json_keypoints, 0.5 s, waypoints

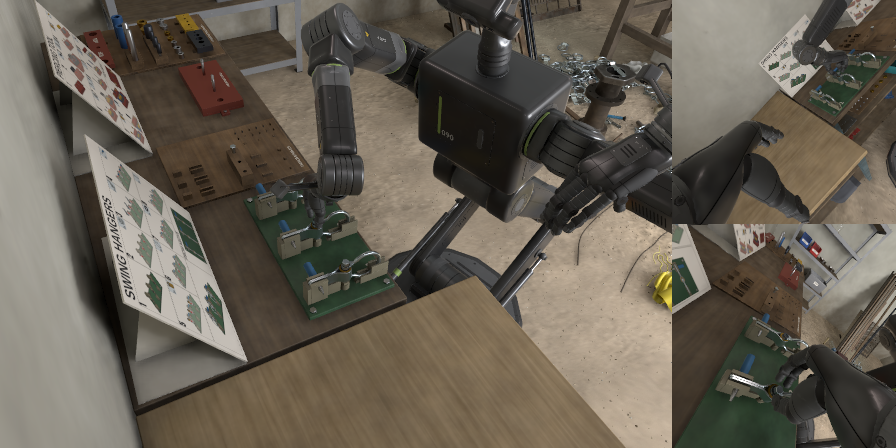R 488 -62 82, 0 -1 -100, -44 -90 0, 17, tips 15 31 124, 23 63 125, 6 63 125, -10 41 62, -22 40 56. L 326 367 311, 0 0 -100, -87 49 0, 96, tips 15 12 123, 21 -106 124, 4 -106 125, -13 -107 122, -28 -104 102. Base. Camera 999 546 861, -48 -52 -71, -75 67 2
{"right": {"points": [487.5, -61.2, 202.3, 495.7, -45.3, 82.3, 479.4, -78.3, 82.4], "thumb": [15.2, 31.1, 124.1], "index": [23.5, 63.2, 125.3], "middle": [5.7, 62.7, 125.1], "ring": [-10.1, 41.1, 62.0], "little": [-21.5, 39.6, 56.0]}, "left": {"points": [326.7, 366.5, 431.3, 275.7, 395.0, 311.4, 376.8, 338.2, 311.1], "thumb": [15.1, 12.0, 123.1], "index": [21.1, -105.7, 124.2], "middle": [4.0, -106.2, 125.3], "ring": [-12.5, -106.9, 121.5], "little": [-28.1, -104.4, 102.2]}, "base": [0.0, 0.0, 0.000]}

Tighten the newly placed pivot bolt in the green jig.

{"right": {"points": [485.8, -61.0, 206.4, 475.6, -46.2, 86.4, 495.9, -77.2, 86.5], "thumb": [15.2, 30.3, 124.1], "index": [24.4, 62.6, 125.3], "middle": [6.7, 63.7, 125.1], "ring": [-10.0, 41.0, 64.8], "little": [-21.8, 39.5, 59.3]}, "left": {"points": [326.5, 366.6, 431.2, 275.7, 395.2, 311.4, 376.8, 338.4, 311.1]}, "base": [0.1, 0.4, 0.000]}
